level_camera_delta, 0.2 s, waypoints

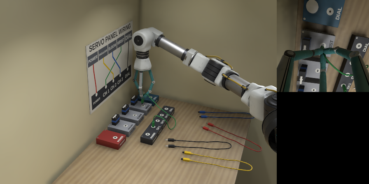R 30 744 1408, 2 100 -2, 73 -3 -68, 1, tips 0 -5 199, 6 5 199, -7 5 199. Base. Camera 1587, 0 46 89, 100 -1 0

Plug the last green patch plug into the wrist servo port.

R506504500500471500499t500510496i487495495m511491495 B500501500
